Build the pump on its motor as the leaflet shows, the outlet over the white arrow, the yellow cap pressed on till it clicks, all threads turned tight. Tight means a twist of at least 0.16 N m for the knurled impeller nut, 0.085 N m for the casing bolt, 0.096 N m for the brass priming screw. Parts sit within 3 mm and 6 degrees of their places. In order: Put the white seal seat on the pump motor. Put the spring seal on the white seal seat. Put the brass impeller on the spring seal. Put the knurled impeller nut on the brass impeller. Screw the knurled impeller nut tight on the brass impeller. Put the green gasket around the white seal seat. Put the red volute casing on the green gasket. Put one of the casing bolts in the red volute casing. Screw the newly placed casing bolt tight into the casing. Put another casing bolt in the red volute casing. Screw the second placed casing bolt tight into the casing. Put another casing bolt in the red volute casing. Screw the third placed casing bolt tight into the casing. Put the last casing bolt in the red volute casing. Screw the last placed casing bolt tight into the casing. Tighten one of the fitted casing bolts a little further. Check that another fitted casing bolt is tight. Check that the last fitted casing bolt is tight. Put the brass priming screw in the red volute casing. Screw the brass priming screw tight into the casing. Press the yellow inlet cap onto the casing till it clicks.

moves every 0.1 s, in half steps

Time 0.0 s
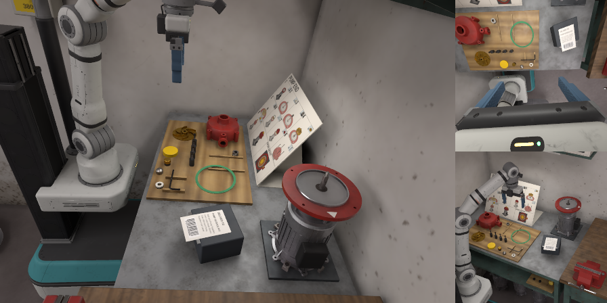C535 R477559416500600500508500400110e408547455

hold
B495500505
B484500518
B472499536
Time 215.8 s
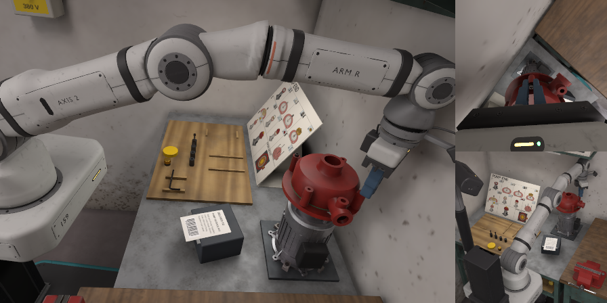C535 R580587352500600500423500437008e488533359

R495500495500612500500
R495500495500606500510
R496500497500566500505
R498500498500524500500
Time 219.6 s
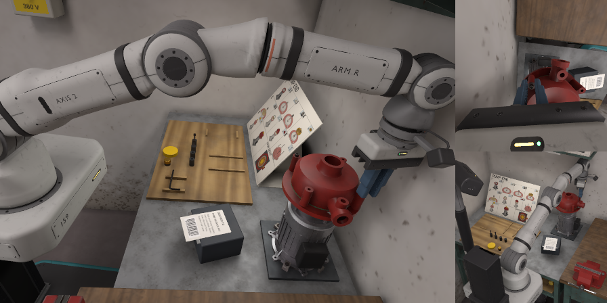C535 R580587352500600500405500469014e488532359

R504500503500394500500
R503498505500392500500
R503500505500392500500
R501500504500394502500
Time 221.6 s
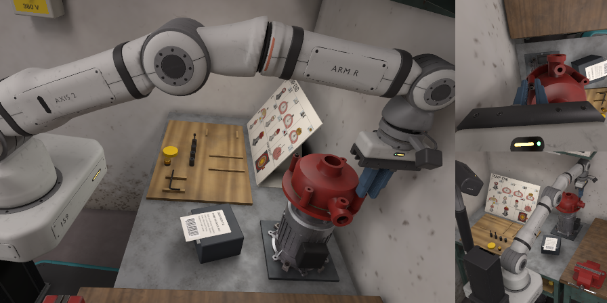C535 R580587352500600500400500499014e487531359

hold
hold
R502498500500458500500
R504498501500414502500
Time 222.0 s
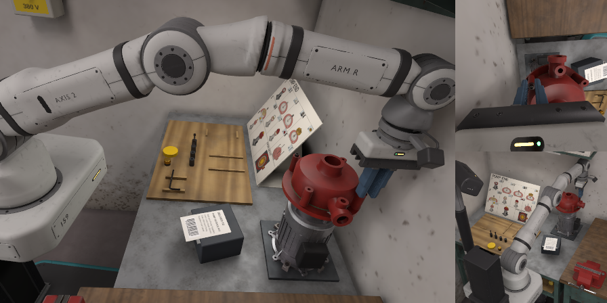C535 R580587352500600500401500487014e487531359

R504500501500396502500
R504500503502396500500
R503498505502396500500
R503500505500396500500
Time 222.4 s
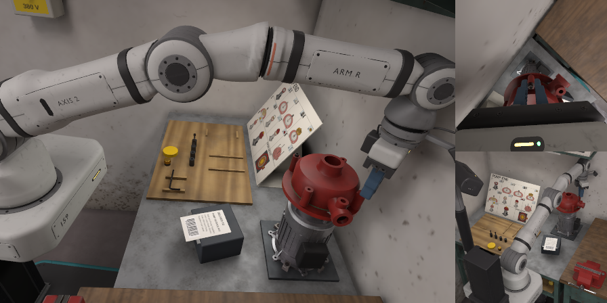C535 R581586352500600501439500421014e489535359

R503502505500396500500
R499498504500404500486
R499498504500440500500
R500498502500478500500
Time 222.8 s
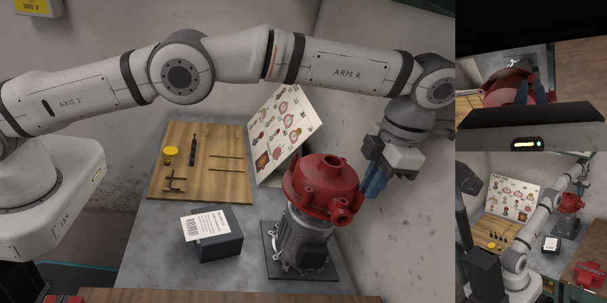C535 R581587353499600500499500400014e489535360

hold
hold
hold
hold
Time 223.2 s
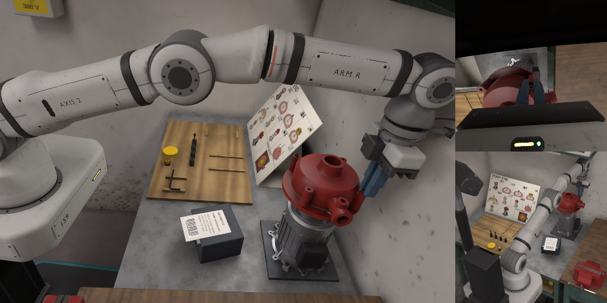C535 R581587354499600501501501400008e489536360

hold
R499500496498508500500
R499500494498544500500
R500500492500582500500
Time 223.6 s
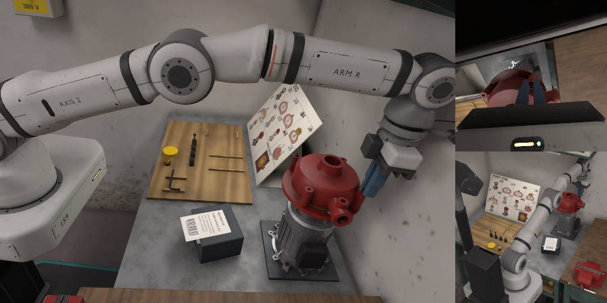C535 R581587353500600501479500402008e489535360

R498500491500600500500
R498500491498604500500
R495500493498604500500
R495500493500604500500
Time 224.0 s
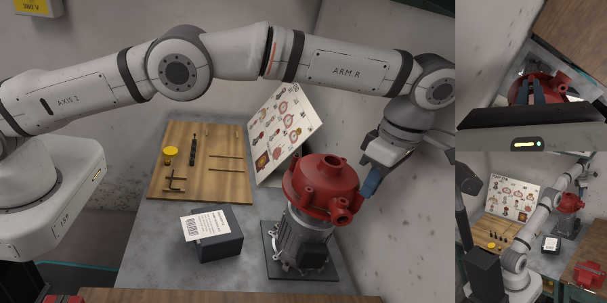C535 R580587352500600500417500444008e489534359

R495500495500606500500
R495500495500598500510
R497500495500560500505
R498500498498522500500
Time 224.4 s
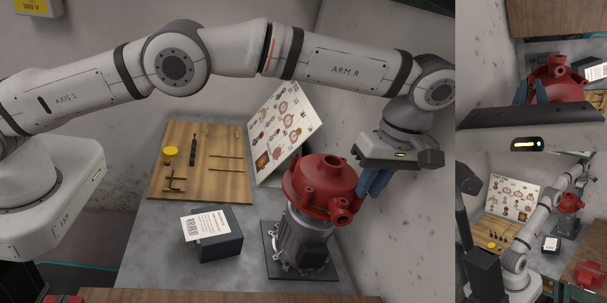C535 R580587352500600501400500497016e488532359

R500500500
R500498502500494500500
R502500500500458500500
R504500501500418500500
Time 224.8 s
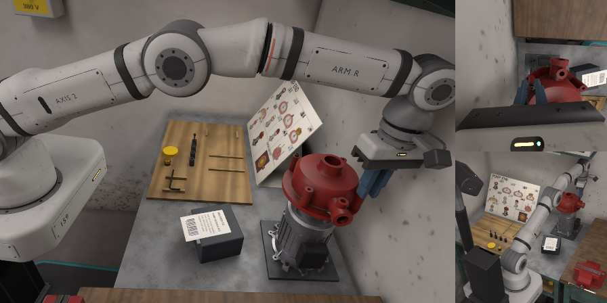C535 R580587352500600500403500476013e488532359

R504500503500400500500
R504500503500398502500
R504498503500398500500
R503500505500398500500
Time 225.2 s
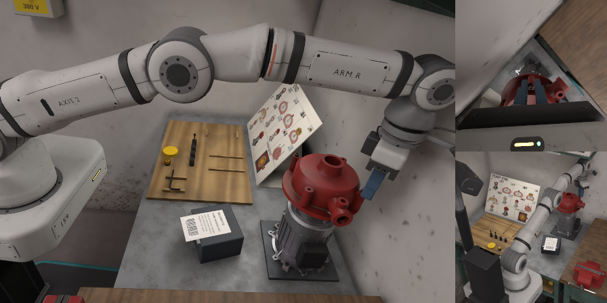C535 R581587352500600500447500415013e489534359

R501498504500398500500
R501500504500406500487
R499500504500442500500
R498500500500480500500
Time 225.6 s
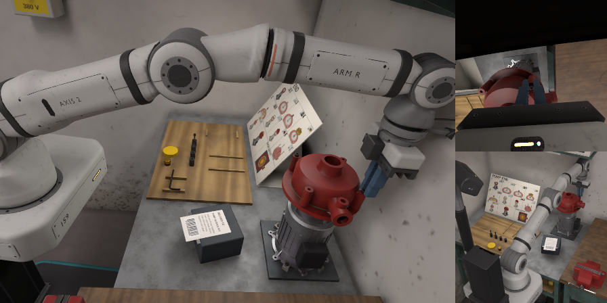C535 R581587354500600501499501400009e489535360

hold
R497500495500508502500
R497500493500542502500
R498500491500580500500
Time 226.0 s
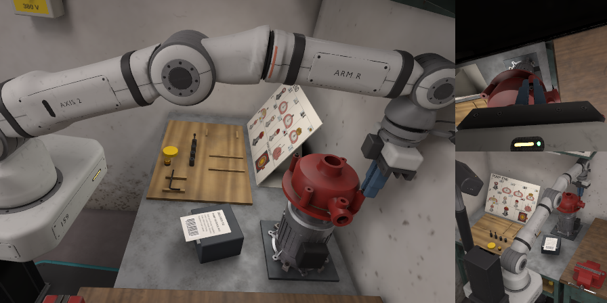C535 R581587353500600501479501402009e489536360

R496500491498600500500
R495500493498604502500
R495500493500604502500
R495500495500602500500
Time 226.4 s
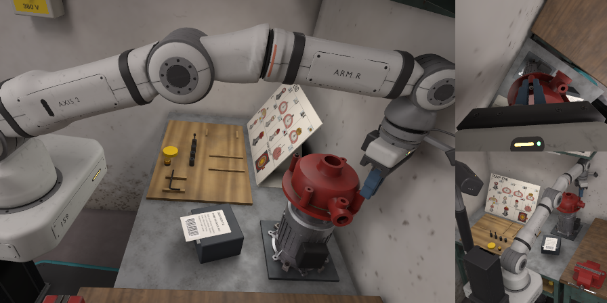C535 R581587352499600501417500445009e489535359

R494500497500600500500
R494500497500594500510
R496500497500560500505
hold
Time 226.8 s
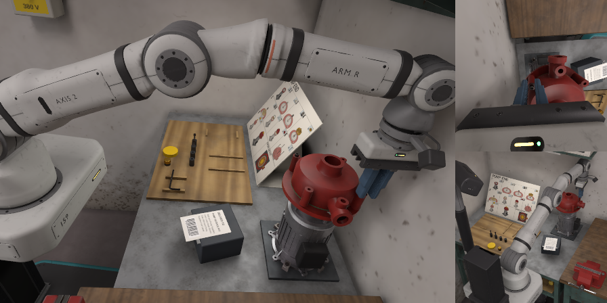C535 R580587352499600501400499496014e488532359

hold
hold
hold
R502498502500458500500
R504498503500414500500
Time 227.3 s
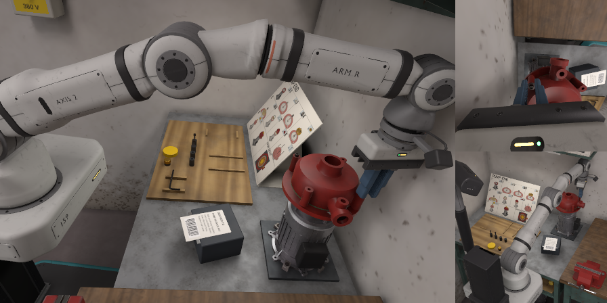C535 R580587352499600501403499475014e488533359

R504500503500398500500
R504500503500398500500
R503500505500400500500
R503500505500400500500
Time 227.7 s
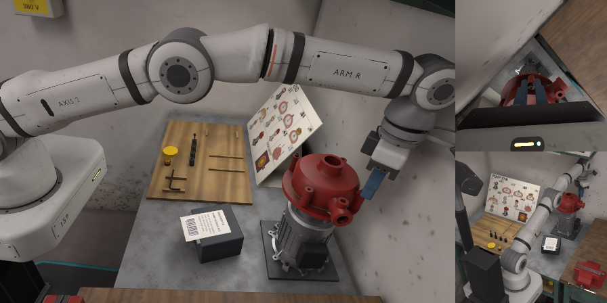C535 R581587353499600500448500415014e489535359

R501498504500398500500
R501498504500404500486
R499500504500440500500
hold
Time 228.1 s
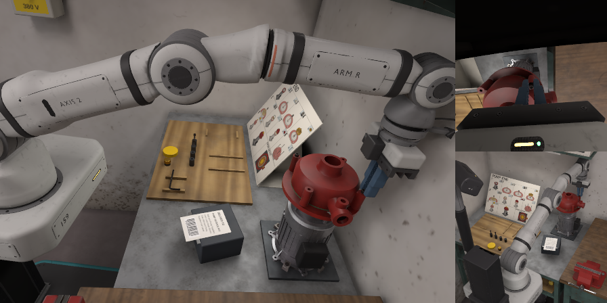C535 R581587354500600500501500400009e489535360

R498500498500498500500
R499500496500508500500
R499500494500544500500
R497500493500582500500
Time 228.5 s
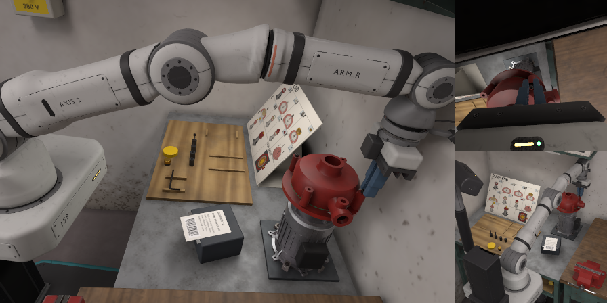C535 R581587353500600501479501402009e489535360

R498500491500600500500
R495500493500604500500
R495500493500604500500
R495500495500604502500
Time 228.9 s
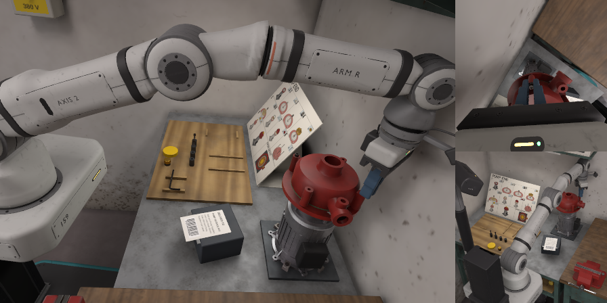C535 R580587352500600501418500443009e488533359

R495500495500604502500
R494500497500596500510
R496500497498560500505
R498500498498522500500
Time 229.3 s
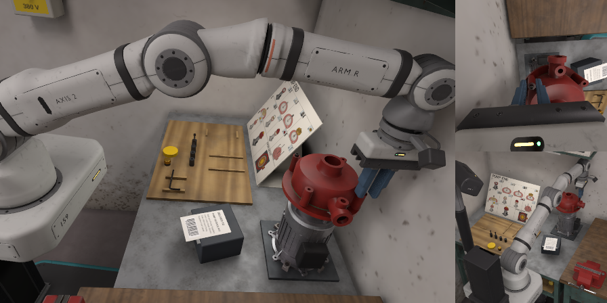C535 R580587352499600500400499496017e488532359

hold
R500498502500492500500
R502498500500458500500
R504500501500420500500
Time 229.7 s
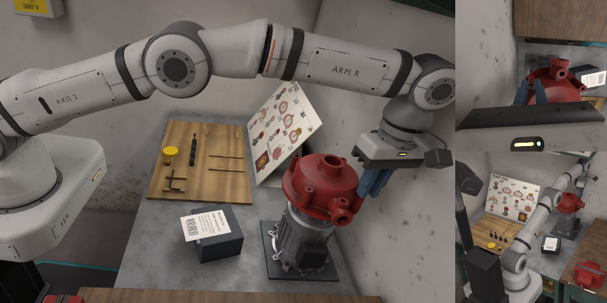C535 R580587352500600500403500475014e488532359

R504500503500404500500
R504500503500402500500
R503500505500400500500
R503500505500400500500
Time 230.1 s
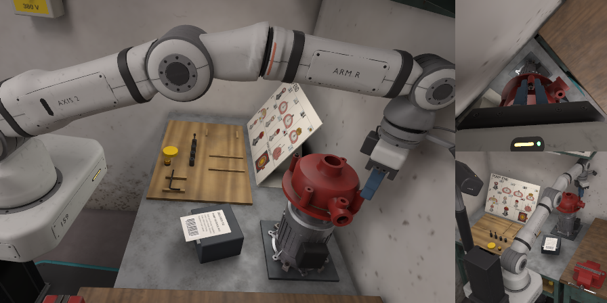C535 R581587353500600500446500416014e489534359

R501500504500400500500
R501500504500408502486
R499498504500442502500
R500500500500480500500
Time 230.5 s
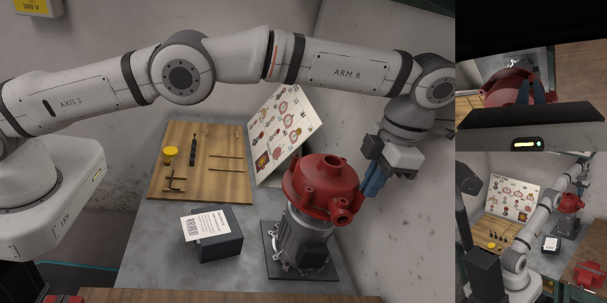C535 R581587354499600500497500400008e489536360

hold
R499500496500508500500
R499500494500542500500
R497500493500578500500
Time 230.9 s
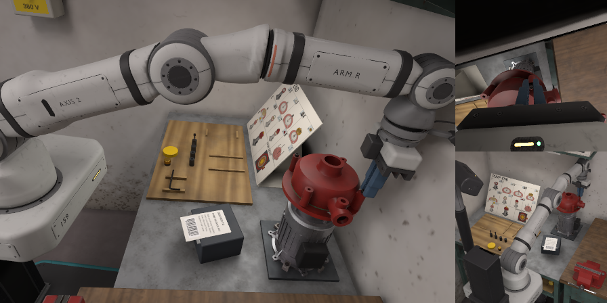C535 R581587353500600501477500403008e489535360

R498500491500596500500
R495500493500600500500
R495500493500602500500
R495500495500602500500
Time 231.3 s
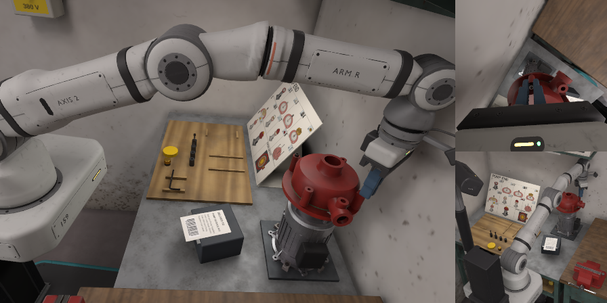C535 R580587352500600501417500444008e488534359

R495500495500600500500
R494500497500592500510
R496500497500558500505
hold
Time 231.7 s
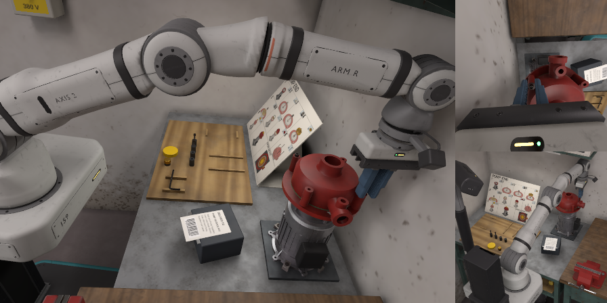C535 R580587352500600501400500494018e487531359

R500498500500504500500
R500498500
R500500500
hold
hold
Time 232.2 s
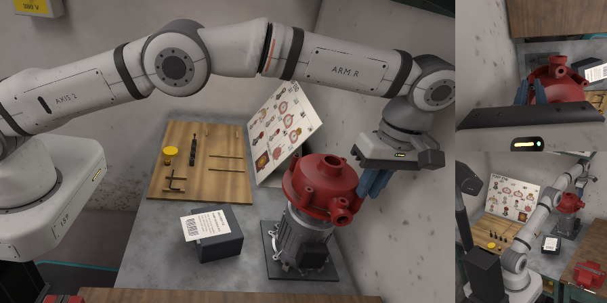C535 R580587352500600501400500495013e488532359

R502498502500450500500
R504498503500400500500
R504500503500382500500
R503500505500382500500
